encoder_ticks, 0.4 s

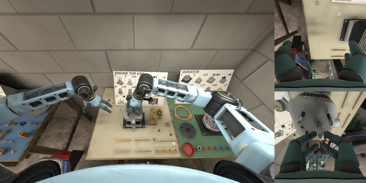R joints 64 25 -78 106 -104 78 71, 388 40 1028, -6 34 -94, -99 -11 3, 15, tips 19 -16 130, 19 16 131, -19 12 129, -19 -12 129. L joints 70 66 -86 120 -104 82 -35, 398 245 1004, -1 0 -100, 0 -100 0, 112, tips 19 77 124, 19 -77 124, -19 -77 124, -19 77 125. Torso joints 832. Base. Head 0 52. Camera 129 1 1525, 62 0 -79, 0 -100 0
2780,2330,1157,3253,860,2935,2857,15,19,-16,130,19,16,131,-19,12,129,-19,-12,129,2846,2794,1072,3410,866,2985,1645,112,19,77,124,19,-77,124,-19,-77,124,-19,77,125,832,0,0,2048,2047,2635

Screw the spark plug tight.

2845,2205,1123,3050,1037,3100,2118,17,19,-16,131,19,17,131,-19,17,131,-19,-16,131,2846,2794,1072,3410,867,2985,1645,112,19,78,124,19,-77,124,-19,-77,124,-19,77,124,832,0,0,2048,2047,2635
